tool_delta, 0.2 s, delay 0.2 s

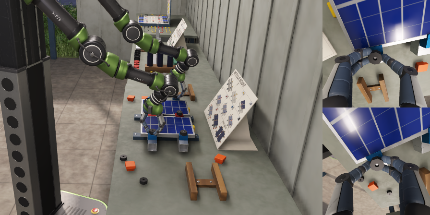R -7 743 1403, 0 100 -1, 95 -1 -30, 21, tips 0 -19 145, 12 20 145, -12 18 146. L 116 743 1835, 0 100 -1, -96 0 28, 21, tips 0 19 144, 12 -19 146, -12 -20 145. Base. Camera 845, 2 41 91, 100 -5 0

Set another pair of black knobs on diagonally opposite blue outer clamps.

R502502499501500623485t500520492i500481492m500486495 L499498500500499623485t500480491i500516494m500516494 B500500500
